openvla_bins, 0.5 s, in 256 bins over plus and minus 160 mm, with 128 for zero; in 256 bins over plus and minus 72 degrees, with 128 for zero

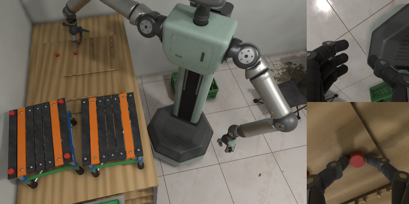R -524 -434 1683, 0 54 84, 32 -80 51, 27, tips 0 -24 145, 23 98 133, 0 21 147, -23 101 131. L 481 299 1608, 0 54 84, -90 -37 24, 30, tips 0 25 145, 23 -23 146, 0 -23 146, -23 -23 146. Base. Camera 2050, 0 -54 -84

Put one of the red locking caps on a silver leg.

128 128 128 128 128 128 9 128 138 124 128 127 129 128 112 121 128 127 129 128 128 128 128 128 128 61 128 128 128 128 128 128 128 128 128 128 128 128 128 128 128
